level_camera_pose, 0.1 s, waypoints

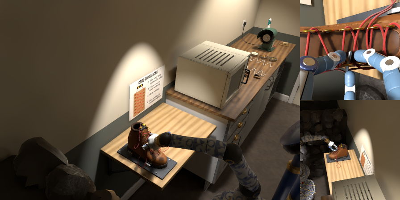R 46 1080 1188, -32 70 64, 7 69 -72, 25, tips 0 -16 147, 14 8 147, -26 15 147. Base. Camera 2038, 3 54 84, 100 -5 0
R511770547468570564507569428025t500500500i500500500m500500500 B500500500

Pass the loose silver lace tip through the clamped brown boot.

R511770547466571561505566425026m500499500
